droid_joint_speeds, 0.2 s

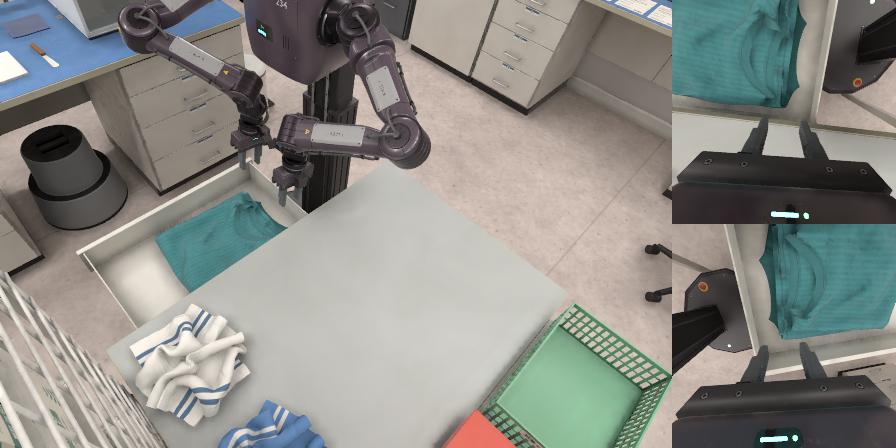R joints 79 5 -118 116 -73 -30 119, 258 -5 859, 14 -1 -99, 98 -12 14, 44. L joints 62 59 -104 131 -63 -42 57, 276 184 858, 14 -2 -99, -98 12 -14, 44. Torso joints 805. Base. Camera 859 778 1816, -50 -36 -79, -65 76 7

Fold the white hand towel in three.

[0.00, 0.00, 0.01, -0.05, 0.02, 0.04, -0.06, 0.60, 0.01, 0.02, 0.01, -0.04, 0.03, 0.05, -0.06, 0.60, 0.000, 0.051, 0.022, 0.10]
